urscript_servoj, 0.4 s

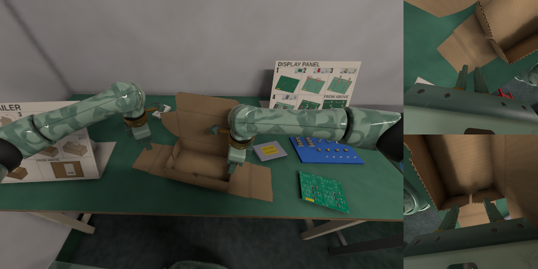R joints 92 24 -101 100 110 -92 23, 457 -71 886, 1 1 -100, 99 -14 1, 57. L joints 73 48 -69 103 113 -117 34, 483 248 916, 0 -1 -100, -84 -55 0, 15. Torso joints 313. Base. Camera 154 9 1349, 68 7 -73, 11 -99 0
servoj([1.6117, 0.4130, -1.7584, 1.7380, 1.9173, -1.6139, 0.4009]) # right
rq_move(123) # right
servoj([1.2664, 0.8394, -1.1958, 1.8031, 1.9788, -2.0436, 0.5907]) # left
rq_move(220) # left
set_torso([0.313])
set_base([0.000, 0.000, 0.0000])

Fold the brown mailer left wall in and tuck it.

servoj([1.5946, 0.4087, -1.7632, 1.7268, 1.9037, -1.6045, 0.3931]) # right
rq_move(121) # right
servoj([1.2336, 0.9046, -1.1950, 1.6666, 1.9064, -1.9247, 0.8318]) # left
rq_move(238) # left
